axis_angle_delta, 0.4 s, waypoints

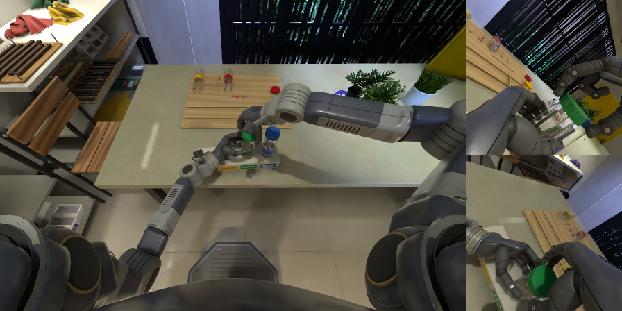R 499 -59 183, -1 -1 -100, 81 58 -1, 60, tips 15 10 124, 24 84 125, 7 84 125, -10 39 63, -21 39 58. L 505 -56 122, 6 -100 0, -100 -6 -4, 41, tips 15 -18 124, 21 -74 125, 4 -74 125, -12 -74 122, -27 -70 109. Base. Head 0 57. Camera 102 -1 669, 54 0 -84, 0 -100 0

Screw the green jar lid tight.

right position: 0.2 -0.1 0.0; rotation: 0.02 0.00 1.00 32.9; gripper: 5.9; thumb: 0.0 -0.1 0.0; index: 0.0 0.0 0.0; middle: 0.0 0.0 0.0; ring: 0.0 0.0 0.2; little: 0.0 -0.1 0.1
left position: 0.0 0.1 -0.1; rotation: 0.32 0.39 0.86 0.6; gripper: 2.6; thumb: -0.2 -3.8 -1.4; index: 0.0 1.9 -0.5; middle: 0.1 1.2 -0.3; ring: 0.1 0.5 -0.1; little: 0.0 0.1 0.0
base: -0.1 0.0 0.0
head: 0.0 -0.1
